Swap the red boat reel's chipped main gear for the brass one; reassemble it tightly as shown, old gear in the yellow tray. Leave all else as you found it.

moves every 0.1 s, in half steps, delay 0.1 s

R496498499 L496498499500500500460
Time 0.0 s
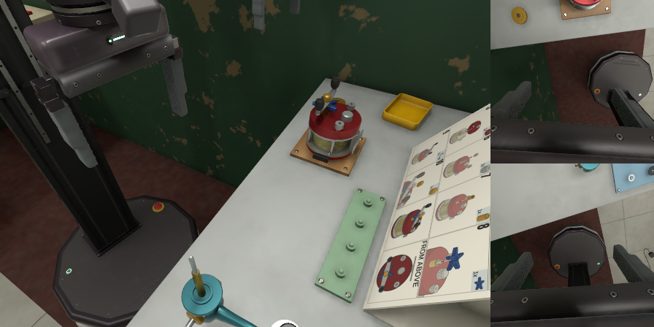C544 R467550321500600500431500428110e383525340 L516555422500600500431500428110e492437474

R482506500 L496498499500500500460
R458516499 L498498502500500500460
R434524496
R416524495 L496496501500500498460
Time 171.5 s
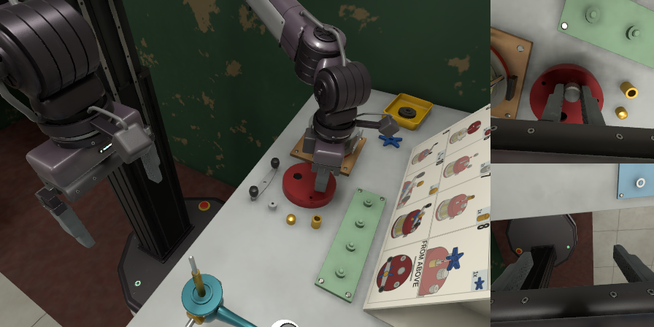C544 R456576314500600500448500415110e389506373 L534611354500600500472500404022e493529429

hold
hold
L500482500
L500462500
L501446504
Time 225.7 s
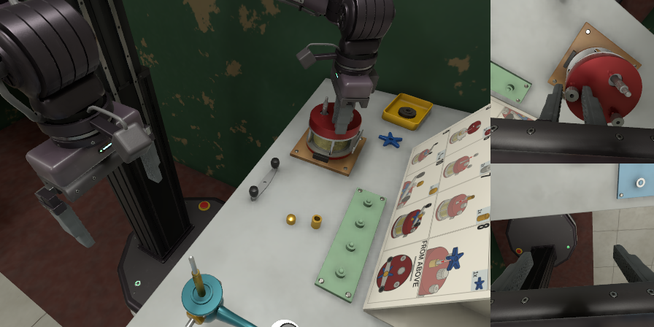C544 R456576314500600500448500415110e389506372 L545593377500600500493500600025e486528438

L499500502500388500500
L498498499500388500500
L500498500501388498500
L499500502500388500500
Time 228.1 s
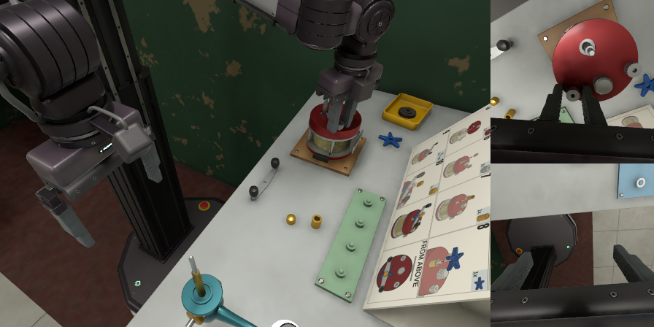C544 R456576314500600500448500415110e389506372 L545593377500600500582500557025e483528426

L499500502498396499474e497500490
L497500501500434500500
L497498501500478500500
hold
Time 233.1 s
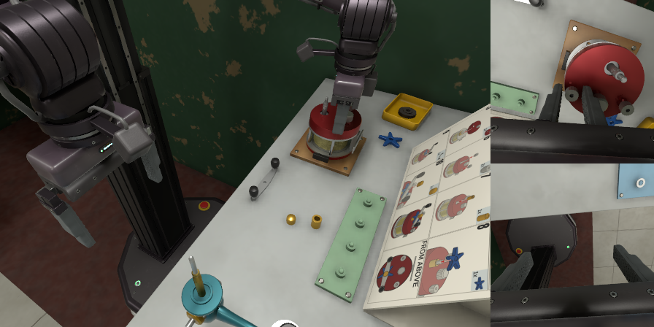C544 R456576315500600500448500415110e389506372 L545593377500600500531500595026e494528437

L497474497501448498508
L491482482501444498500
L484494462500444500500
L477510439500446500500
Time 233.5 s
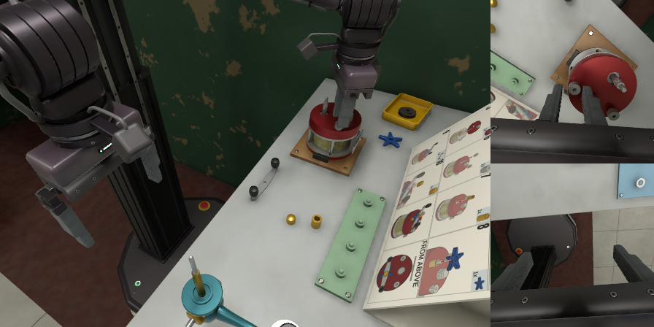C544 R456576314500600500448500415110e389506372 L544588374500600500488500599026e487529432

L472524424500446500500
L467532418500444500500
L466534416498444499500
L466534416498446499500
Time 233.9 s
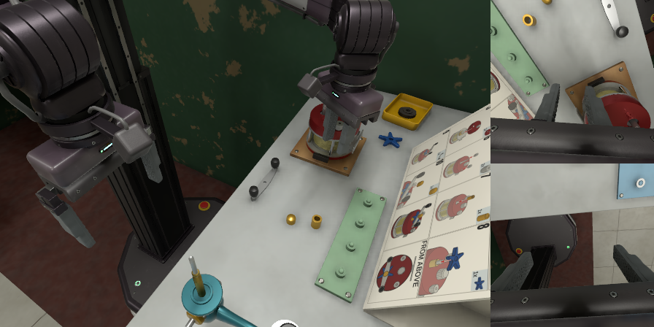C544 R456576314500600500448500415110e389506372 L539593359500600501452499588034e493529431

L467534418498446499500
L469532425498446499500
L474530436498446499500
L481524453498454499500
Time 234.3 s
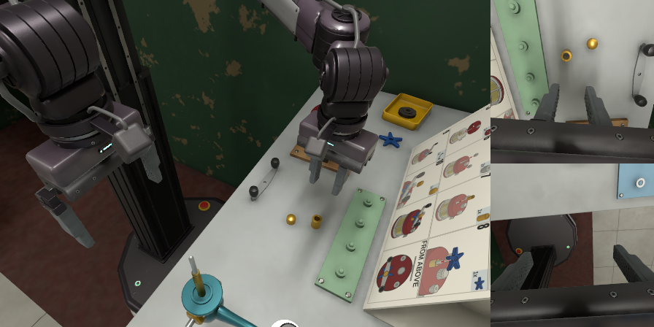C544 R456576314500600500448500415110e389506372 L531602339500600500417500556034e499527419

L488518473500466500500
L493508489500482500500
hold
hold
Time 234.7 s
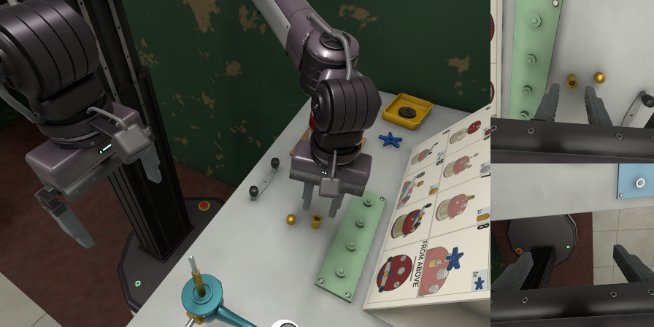C544 R456576314500600500448500415110e389506372 L529605333500600501407500537034e499526415

hold
L499500502
hold
L499508502
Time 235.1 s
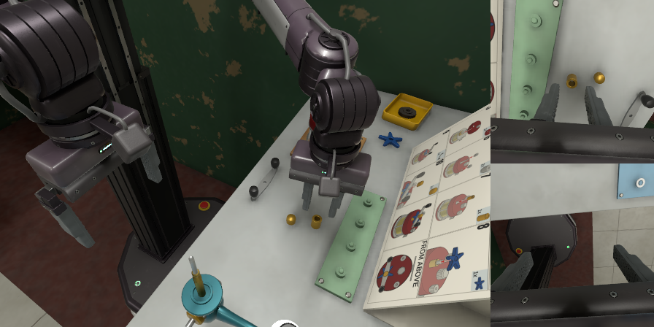C544 R456576314500600500448500415110e389506373 L529605333500600500407500537034e499526415

L501524503
L499534502
L499532502
L499526502
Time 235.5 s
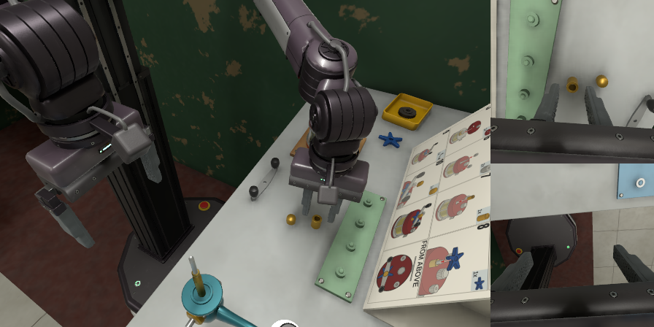C544 R456576314500600500448500415110e389506373 L529610333500600500407500537034e500525413

L499520502
L499512502
hold
hold
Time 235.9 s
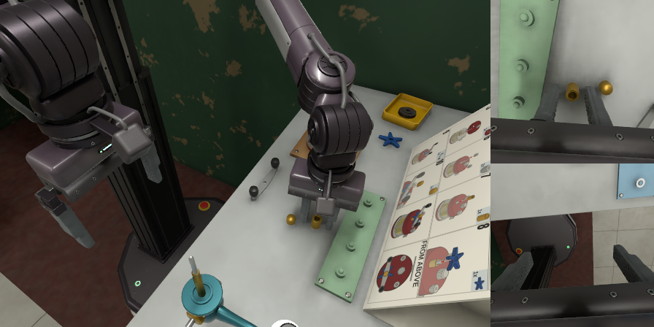C544 R456576314500600500448500415110e389506373 L529615333500600500407500537034e502524411

L497498503500500500466
hold
hold
hold
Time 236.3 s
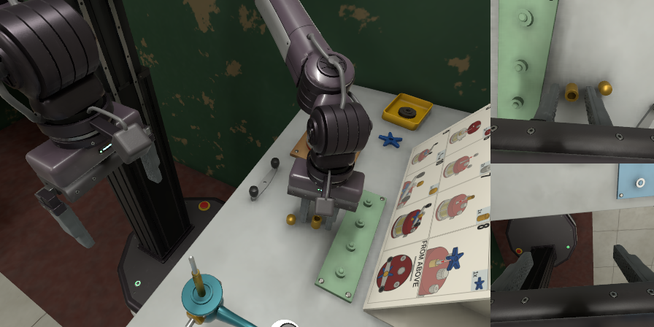C544 R456576314500600500448500415110e389506373 L529615333500600500407500537027e501524412

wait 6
L501500503
hold
hold
hold
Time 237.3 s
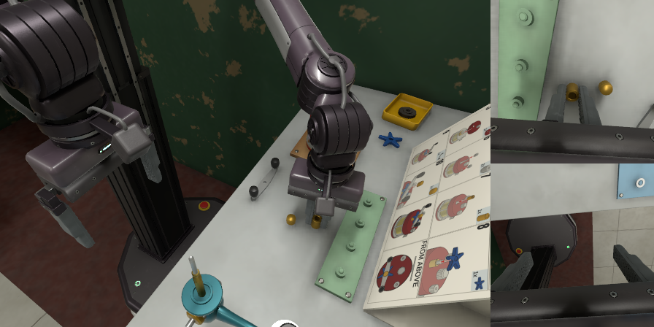C544 R456576314500600500448500415110e389506373 L529615334500600500407500537016e501524412

L499492504
L500482506
L502474518498502499500
L506464536498504499500
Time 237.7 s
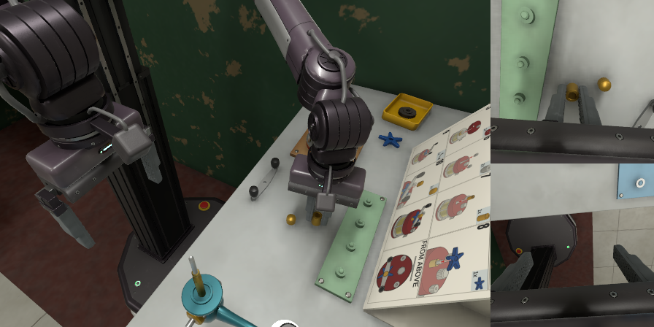C544 R456576314500600500448500415110e389506372 L529613334500600500407500537016e501525413

L512454562
L516448580500502500500
L517446591502504501500
L518446593502504501500
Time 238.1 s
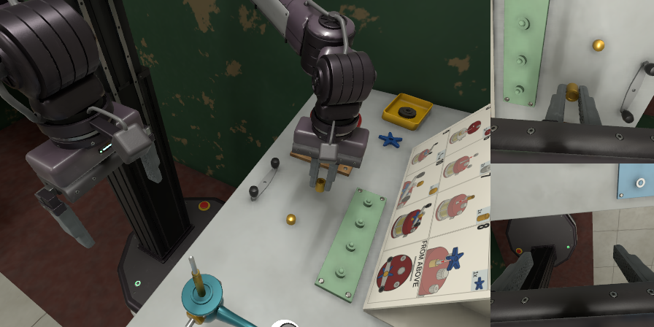C544 R456576314500600500448500415110e389506373 L532602349500600499408501539016e496528427

L518446593
L518446593502502501500
L518448593502504501500
L516450593500504500500
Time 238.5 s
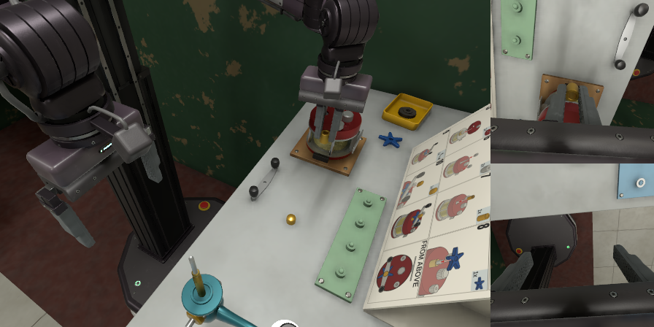C544 R456576314500600500448500415110e389506373 L536590369500600500409500542016e484528438

L515454590
L514460581502502501500e445490500
L510472561502504501500e463492497
L508484539e479496495
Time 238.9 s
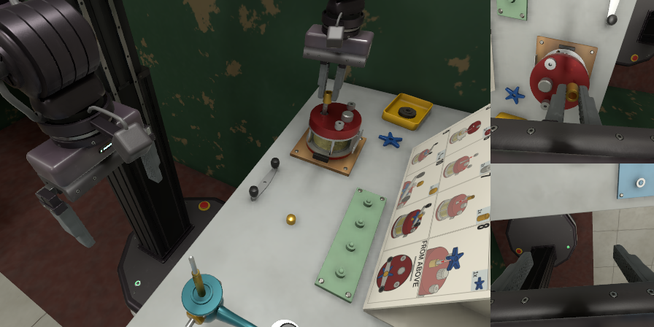C544 R456576315500600500448500415110e389506372 L540581388500600499410500544016e470526440

L503492520e491498495
Le499500497
hold
hold
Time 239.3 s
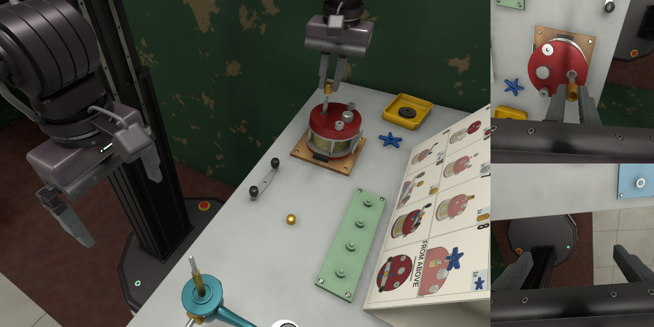C544 R456576314500600500448500415110e389506372 L541579391500600500410500544016e467526439

hold
hold
L498500499
hold
L498498499
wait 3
L500512500
L500524500
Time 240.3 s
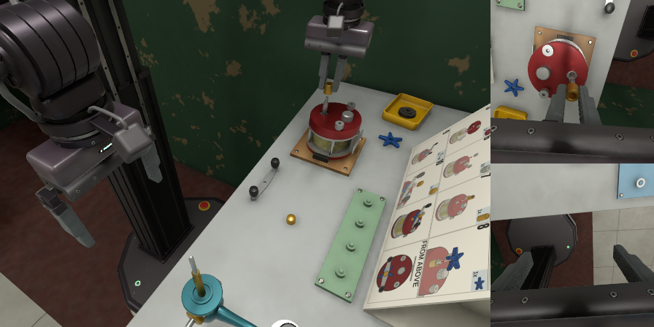C544 R456576314500600500448500415110e389506372 L540579391500600500410500544016e467526439

L499524502
L497516501500494500500
L497510501500468500500
L498508499500440500500
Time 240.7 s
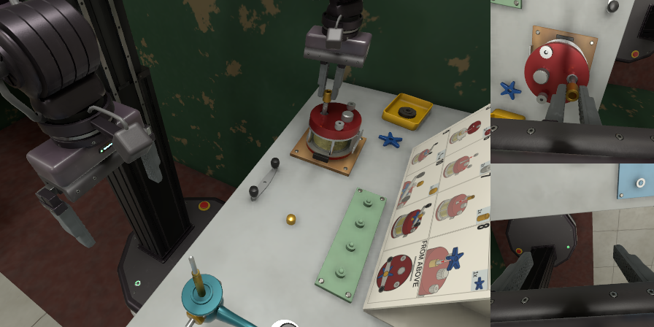C544 R456576314500600500448500415110e389506372 L541584391500600500408500539016e469526442

L498506499501428498500
L497506501501426498500
L499508504498424499500
L499508504497430501500
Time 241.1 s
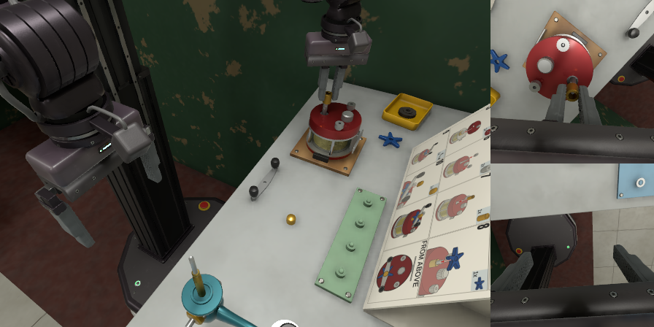C544 R456576315500600500448500415110e389506372 L541585391501600500401501486016e469525445

L497508501499456502500
hold
hold
L497506501500526500500
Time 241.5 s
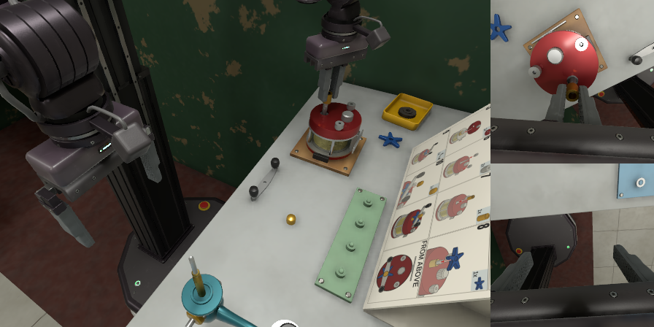C544 R456576315500600500448500415110e389506372 L541585391500600500408500460016e469525445

L497504501500556500500
L497500501500580500500
L497496501500594500500
L497494501500586500500
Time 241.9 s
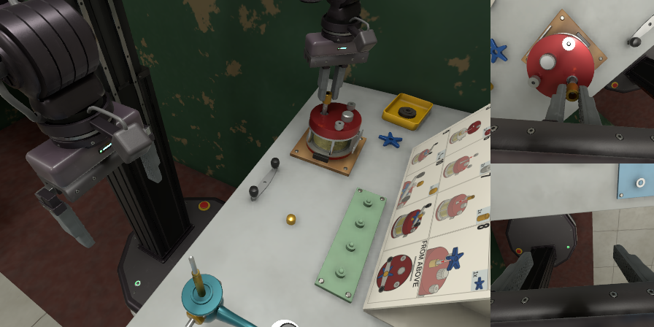C544 R456576314500600500448500415110e389506372 L541585391500600500400500496016e468526444

L497494501500564500500
L497496501500536500500
hold
hold
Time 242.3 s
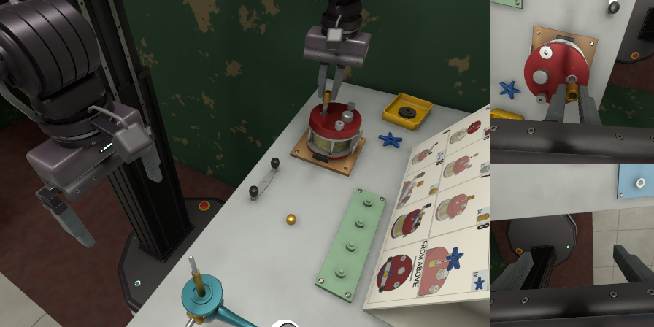C544 R456576314500600500448500415110e389506372 L540584391500600500411500545016e468526441

L500500500
L500502500501494498500
L499504502501468498500
L499506502500440500500
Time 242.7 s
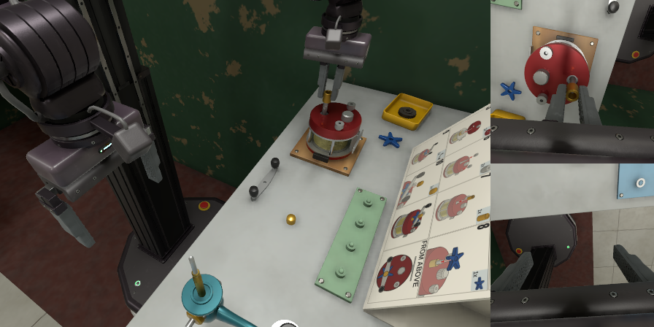C544 R456576314500600500448500415110e389506372 L541584391501600500408500540016e469526443

L499506502500426500500
L497506501500424500500
L497508501500426500500
L499508502500430500500
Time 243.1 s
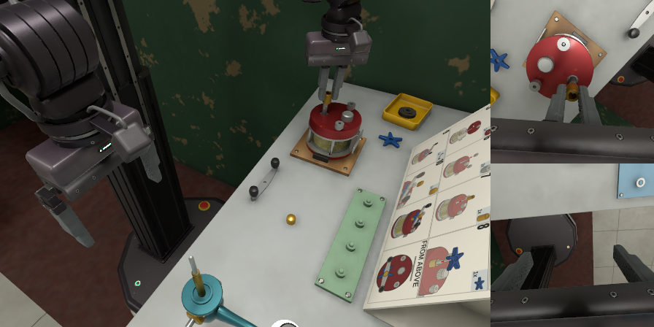C544 R456576315500600500448500415110e389506372 L541585391500600500400500492016e469526445

L497508501500456500500
hold
hold
hold
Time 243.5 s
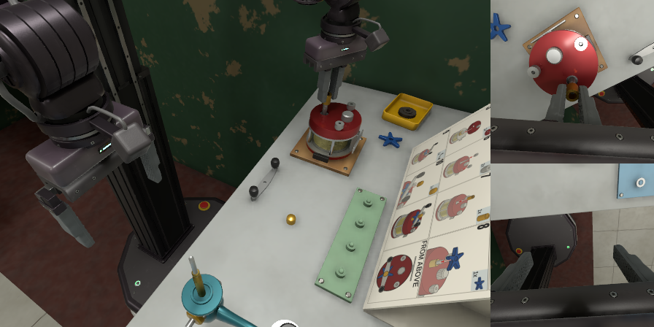C544 R456576314500600500448500415110e389506372 L541586391500600500408500460016e469526446

L499516502
L499532502
L500530500
L500520500
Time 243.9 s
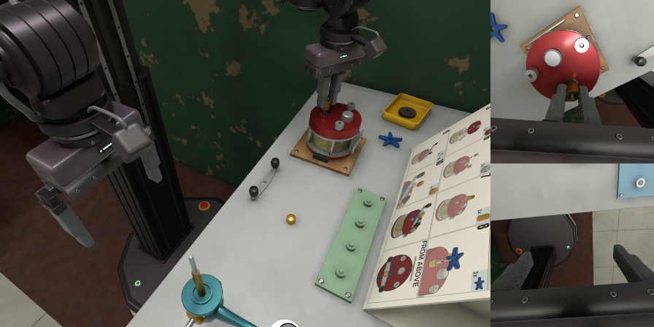C544 R456576314500600500448500415110e389506372 L541590391500600500408500460016e470526446

L499512502
L499506502498500499514
L499504502
hold
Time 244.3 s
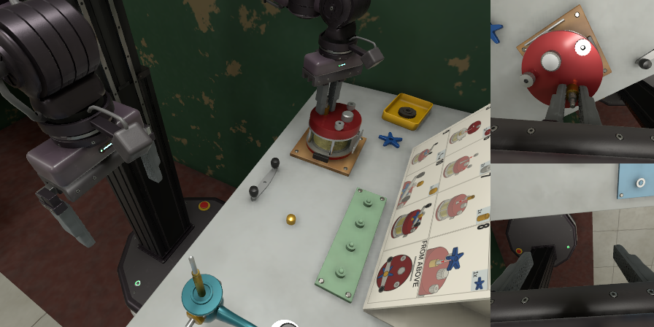C544 R456576315500600500448500415110e389506372 L541593391500600500408500460016e470526446

hold
hold
hold
L498498499
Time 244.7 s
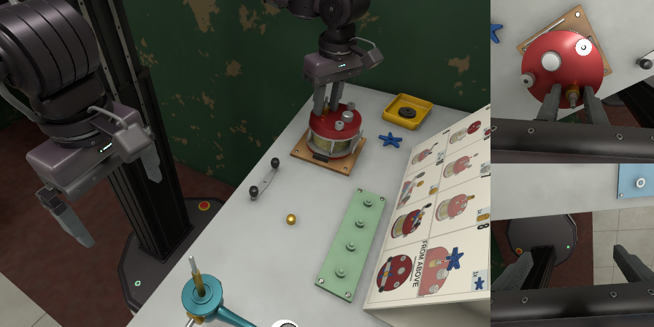C544 R456576314500600500448500415110e389506372 L541593391500600500408500460030e470526446

hold
hold
hold
L499482502500488500500
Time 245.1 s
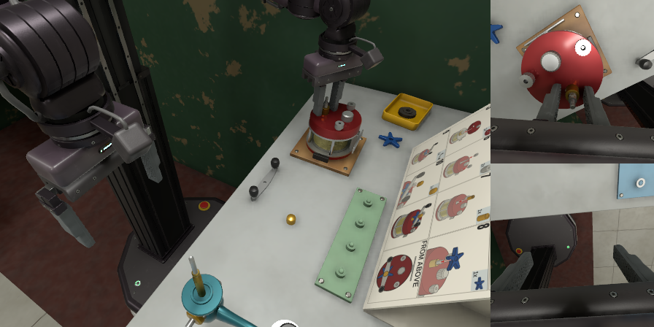C544 R456576314500600500448500415110e389506372 L541593391500600500408500460030e470526446

L499462502500476500500
L497450501500466500500
L500446500500460500537
L525456500500458500500
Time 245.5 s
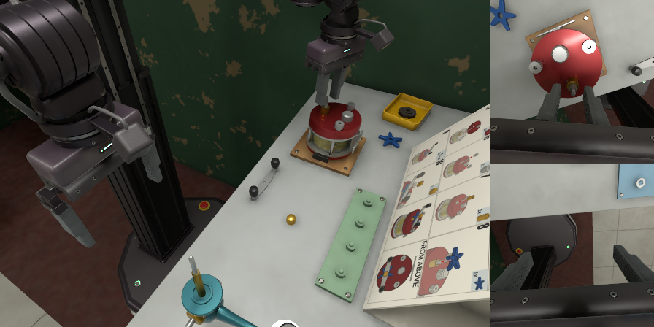C544 R456576314500600500448500415110e389506372 L541583391501600500421500439030e469525446

L554474502500456500500
L575506503502456501500
L586532503500458500500
L586546503500458500500
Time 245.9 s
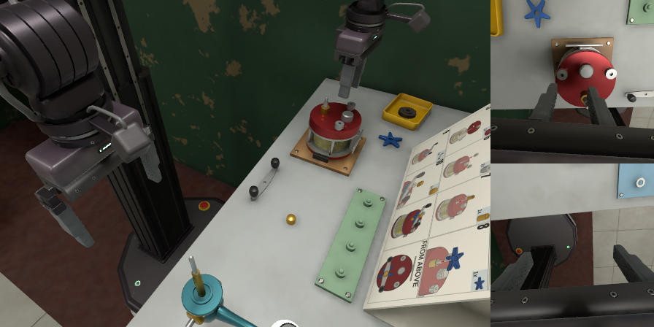C544 R456576314500600500448500415110e389506372 L554583392500600500442500419047e476528441

L582552501500458500500
L580556503501458498500
L575560503499458497500
L568558505499458497500
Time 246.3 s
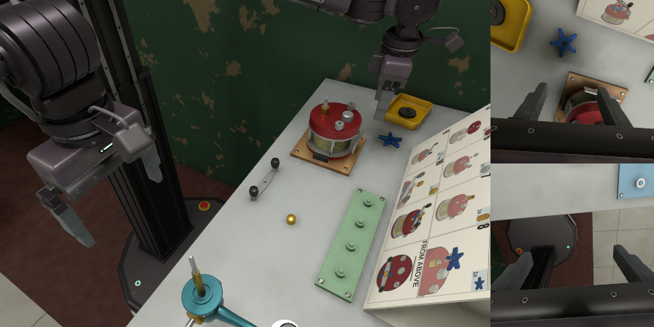C544 R456576314500600500448500415110e389506373 L573595392500600500472500404067e490529431

L558554504501458498500
L540544501501464498500
L521530501501472498500
L506514502501486498500
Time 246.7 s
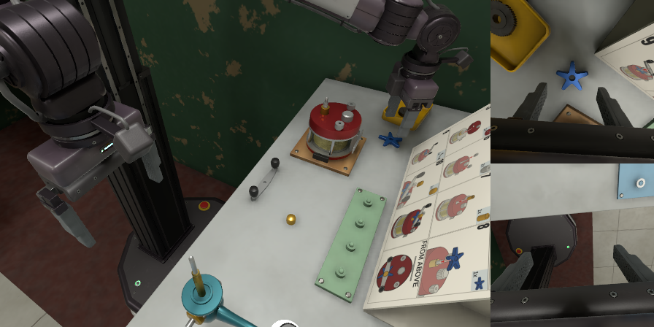C544 R456576314500600500448500415110e389506373 L584606392500600500501500400067e502527423

hold
hold
hold
L498516499
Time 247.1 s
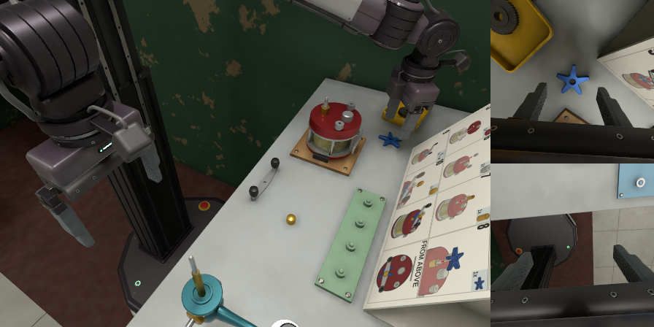C544 R456576315500600500448500415110e389506373 L584607392500600500505500400067e503527422

L498532499
L498536499
L500532500498500499500
L498522499
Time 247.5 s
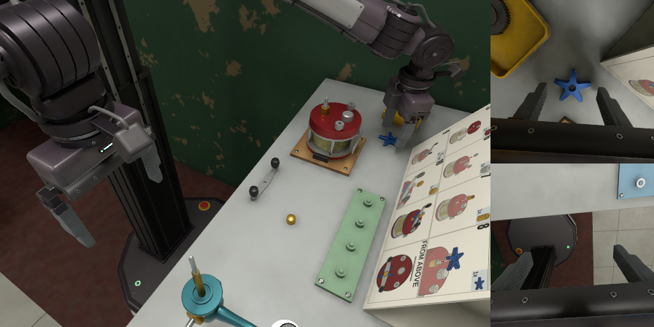C544 R456576314500600500448500415110e389506373 L584614392500600500505500400067e505526421

L497514501
L497506501
hold
hold
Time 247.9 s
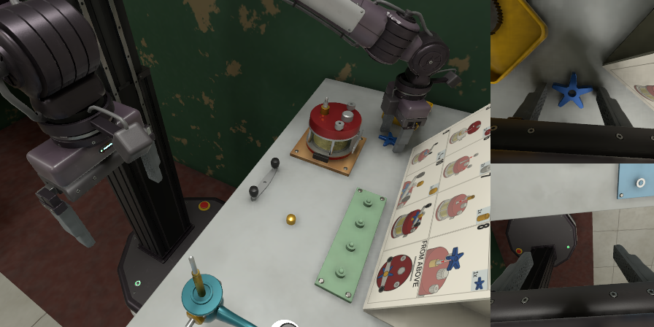C544 R456576315500600500448500415110e389506373 L584617392500600500505500400067e506526420

L500498500500500500460
L499500502500500500460
L499498502500500500460
L497498501500500500460
L498498499500500500460
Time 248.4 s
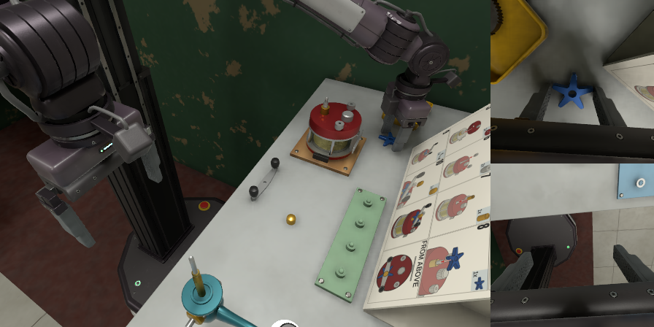C544 R456576314500600500448500415110e389506373 L584617392500600500505500400053e506525420

L498498499500500500490
L498498499500500500490
L497498501500500500490
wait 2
L500498500
hold
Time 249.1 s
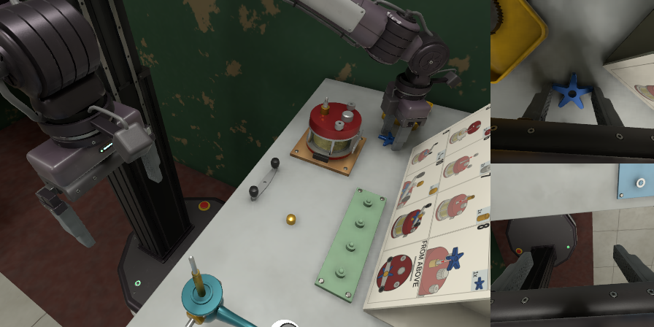C544 R456576315500600500448500415110e389506373 L584617392500600500505500400053e506525420

hold
hold
L497482501
L497462501500496500500
L491442501500474500500
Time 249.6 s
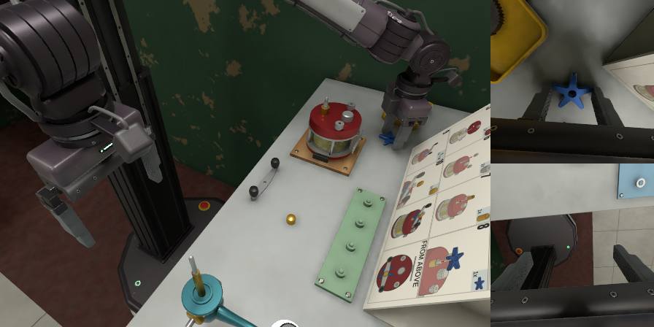C544 R456576314500600500448500415110e389506373 L584615392500600500505500400053e506526420

L481430500500448500500
L462420499500426500500
L443416499502410501500
L424422499502402501500
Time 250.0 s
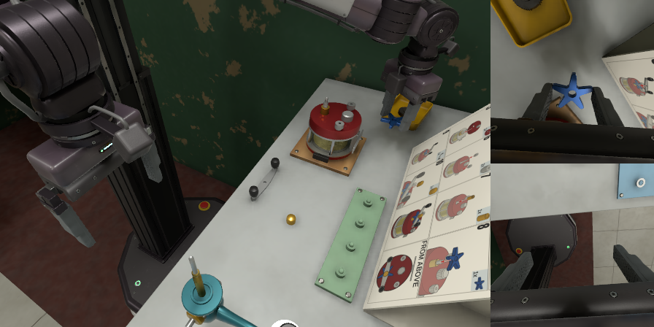C544 R456576314500600500448500415110e389506373 L579598392501600500548499412053e495528424

L413434499500400500500
L405448498499400502500
L399458498499402502500
L404470500499406502500e505490582
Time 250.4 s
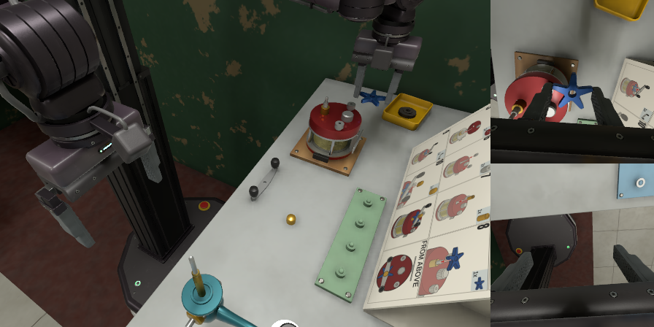C544 R456576314500600500448500415110e389506373 L562585392501600500592499461053e491529435

L413480501499408502500e499488570
L432492499501420503500e488492547
L451502500501434503500e477496524
L474502501500460500500e480498508
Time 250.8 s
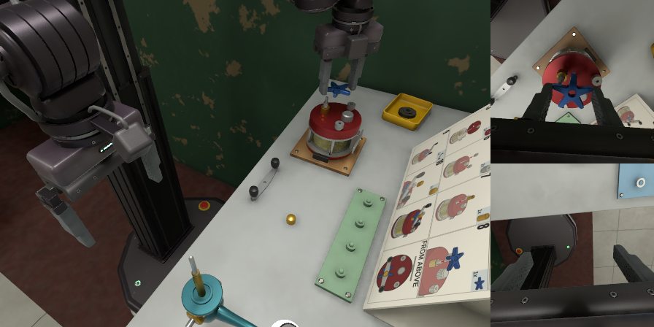C544 R456576315500600500448500415110e389506372 L544580391501600500596499528053e490527450

L491500501500486500500e491500501
Le500502500
L499500502500500500500
hold
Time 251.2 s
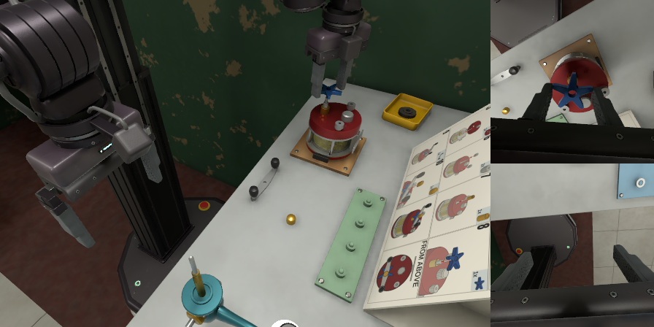C544 R456576314500600500448500415110e389506372 L541581391500600500589500545053e487527451

L498510499
L498522499
L498522499
L497518501500498500500
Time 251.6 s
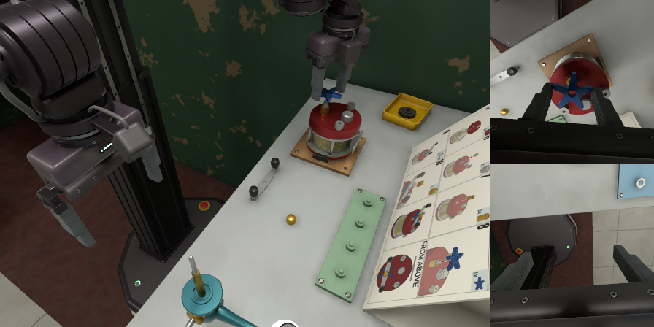C544 R456576315500600500448500415110e389506372 L541584391500600500589500545053e484527448

L499512502501474498500
L499508502501444498500e487500489
L500504500498428499500e486500491
L497504501498426499500
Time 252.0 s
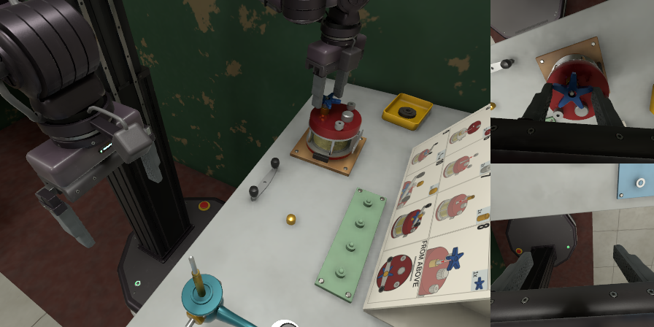C544 R456576314500600500448500415110e389506372 L541587391500600500578500563053e481527445

L497506501500426500500e496502492
L497506501500428500500
L497506501500450500500
hold
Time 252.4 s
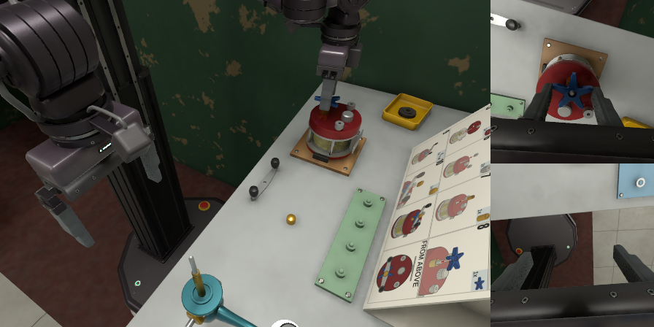C544 R456576315500600500448500415110e389506372 L541587391501600500531500595053e481528443

hold
L496504501499526502500
L496502501500556500500
L497500501500580500500
